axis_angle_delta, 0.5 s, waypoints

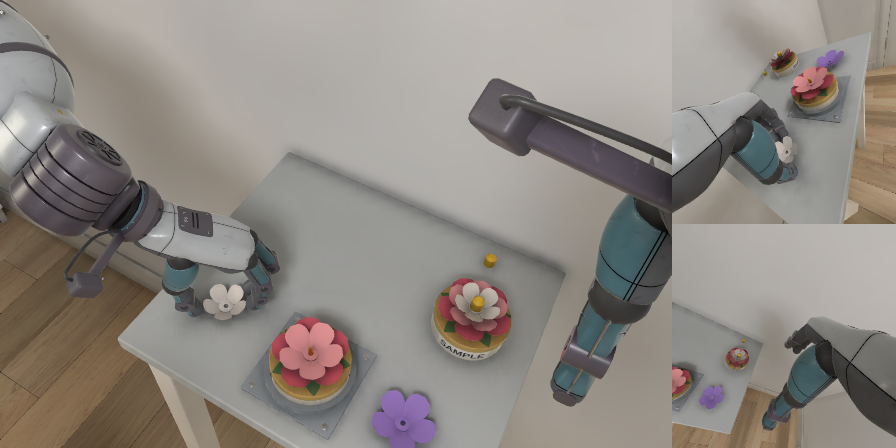R 592 -413 1141, 0 0 -100, 100 0 0, 119, tips 21 -14 152, 30 130 154, 6 130 155. L 550 -50 825, 0 -1 -100, -79 61 -1, 51, tips 21 -21 154, 30 -93 155, 6 -92 155. Camera 310 -382 1459, 52 36 -77, 61 -79 4

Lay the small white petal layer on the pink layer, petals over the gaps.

right position: 0.0 0.0 0.0
left position: 0.0 -0.6 2.2; rotation: 0.00 0.04 -1.00 1.1; gripper: 4.6; thumb: 0.0 -0.3 -0.1; index: 0.0 0.2 0.0; middle: 0.0 0.2 0.0
